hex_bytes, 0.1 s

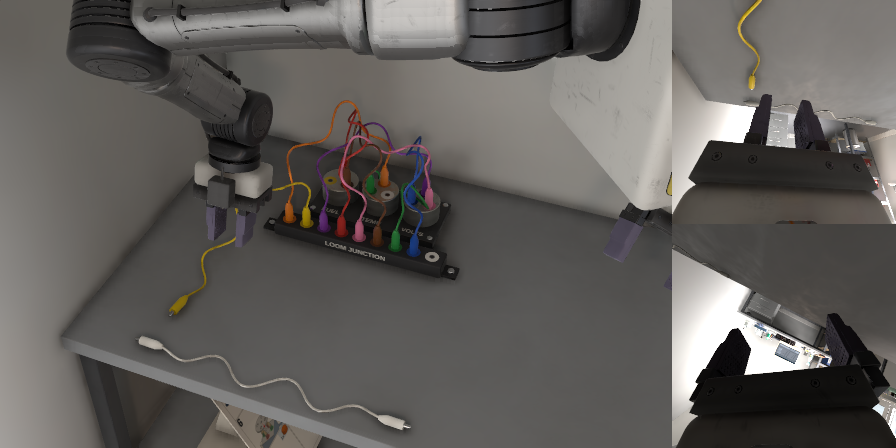R 398 844 863, -48 71 -52, 85 53 -7, 94. L -150 874 968, -10 96 -26, 94 1 -35, 31. Base. Camera 1827, 0 66 75, 100 0 0

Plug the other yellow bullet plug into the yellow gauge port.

80080080080080080000078377789982A6C583EACB800800800
